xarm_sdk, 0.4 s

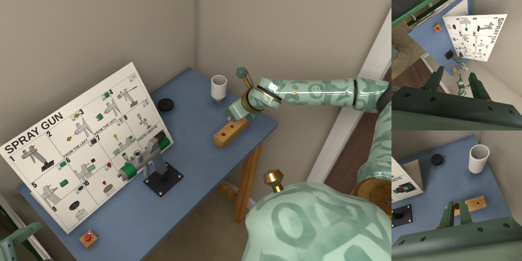R 542 -421 129, 58 -5 -81, -7 -100 1, 14. L 475 195 326, 39 -66 -64, 59 -35 73, 60. Base. Camera 133 157 905, 44 -45 -78, -72 -69 0
right.set_servo_cartesian([541.5, -420.8, 128.7, 179.4, -35.5, -3.7])
right.set_gripper_position(108)
left.set_servo_cartesian([475.3, 194.8, 325.5, 131.5, 14.5, 43.3])
left.set_gripper_position(462)
base.move(0.0, 0.0, 0.0)

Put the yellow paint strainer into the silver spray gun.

right.set_servo_cartesian([547.3, -340.5, 188.3, 179.4, -35.5, 2.1])
right.set_gripper_position(85)
left.set_servo_cartesian([475.5, 195.0, 325.4, 131.5, 14.5, 43.3])
